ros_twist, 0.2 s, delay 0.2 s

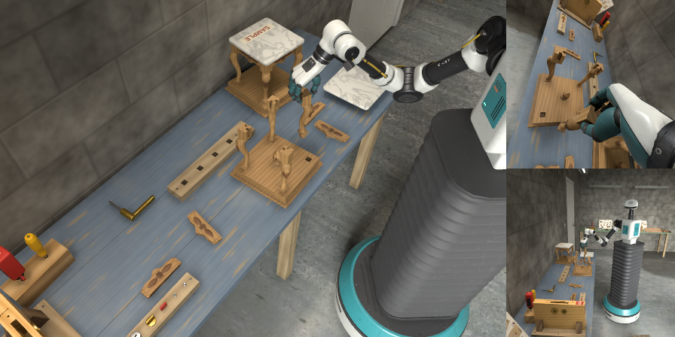R 480 -296 278, -4 -5 -100, 92 38 -6, 26, tips 15 26 124, 20 66 126, 4 67 126, -12 60 122, -28 62 109. Base. Camera 676 765 1268, -2 -62 -79, -100 3 0

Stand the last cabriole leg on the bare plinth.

twist: {linear: {x: -0.032, y: 0.091, z: -0.023}, angular: {x: 0.06, y: -0.04, z: 0.73}}
gripper: {position: 0.011}
thumb: {thumb_x: 0.000, thumb_y: 0.000, thumb_z: 0.000}
index: {index_x: 0.000, index_y: 0.000, index_z: 0.000}
middle: {middle_x: 0.000, middle_y: 0.000, middle_z: 0.000}
ring: {ring_x: 0.000, ring_y: 0.000, ring_z: 0.000}
little: {little_x: 0.000, little_y: 0.000, little_z: 0.000}
cmd_vel: {linear: {x: 0.000, y: 0.000}, angular: {z: 0.00}}
